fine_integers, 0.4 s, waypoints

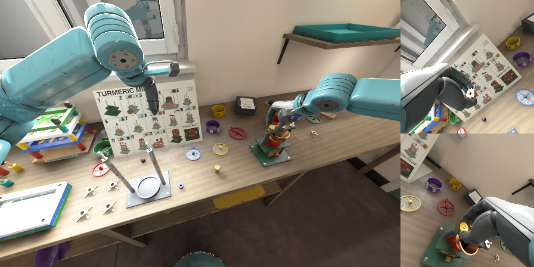R 556 -282 175, 0 0 -100, 100 9 0, 16, tips 11 29 124, 25 60 125, 7 61 125. L 526 147 282, 1 0 -100, -97 -26 -1, 19, tips 15 -28 124, 23 -62 125, 7 -62 126. Base. Head 0 45. Camera 166 0 523, 71 0 -71, 0 -100 0
55551,-28214,17506,21227,23133,78,1593,1119,2927,12372,2484,5962,12531,731,6079,12500,52562,14679,28241,-24901,19044,-79,1912,1468,-2797,12442,2348,-6189,12535,687,-6231,12589,0,0,0,6,7848

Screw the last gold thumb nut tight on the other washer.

55536,-28175,17502,25256,18637,77,52,2077,6064,11142,2150,4489,11902,525,4543,11715,52559,14672,28271,-24900,19046,-83,415,1523,-3439,12316,2334,-5914,12449,650,-5754,12422,-11,6,1,11,7851
